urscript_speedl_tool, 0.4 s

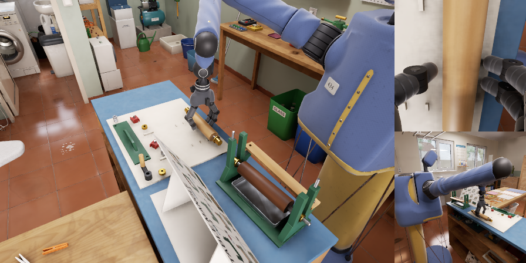R 18 673 905, -1 100 1, 87 0 50, 58, tips 0 -41 176, 15 39 178, -15 40 178. Base. Camera 1595, 0 62 78, 100 0 0

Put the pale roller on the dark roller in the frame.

speedl(in_tool([0.000, 0.003, -0.002, 0.00, 0.00, 0.00]), a=5)
rq_move(157)
set_thumb([0.000, 0.000, 0.000])
set_index([0.000, 0.000, 0.000])
set_middle([0.000, 0.000, 0.000])
set_base([0.000, 0.000, 0.000])
